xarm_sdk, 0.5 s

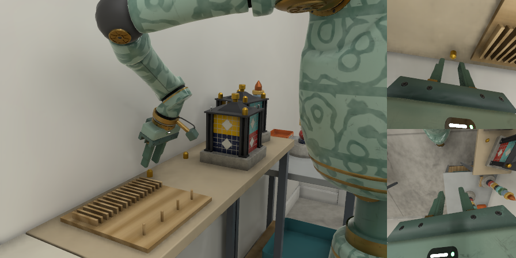R 361 -347 372, 1 0 -100, 78 62 1, 34. L 480 305 48, 36 16 -92, -40 92 0, 34. Base. Camera -383 701 379, 82 -51 -25, -53 -85 0
right.set_servo_cartesian([361.0, -347.3, 371.7, 179.4, 0.4, 128.7])
right.set_gripper_position(266)
left.set_servo_cartesian([480.3, 304.9, 48.2, 179.8, 23.3, -156.7])
left.set_gripper_position(259)
base.move(0.0, 0.0, 0.0)

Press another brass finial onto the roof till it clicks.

right.set_servo_cartesian([361.0, -347.2, 371.7, 179.4, 0.4, 128.7])
left.set_servo_cartesian([481.6, 307.0, 21.5, 179.8, 23.3, -156.7])
